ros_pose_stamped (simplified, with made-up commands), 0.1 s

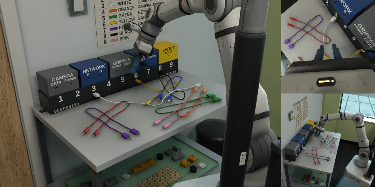R 587 192 150, 8 43 -90, 99 -17 0, 28. Camera -541 491 574, 87 -26 -42, -29 -96 -2
pose: {position: {x: 0.5868, y: 0.1921, z: 0.1501}, orientation: {x: -0.745, y: -0.628, z: -0.172, w: 0.144}}
gripper: {position: 0.0277}

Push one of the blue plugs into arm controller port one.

pose: {position: {x: 0.5838, y: 0.1720, z: 0.1409}, orientation: {x: -0.692, y: -0.689, z: -0.152, w: 0.151}}
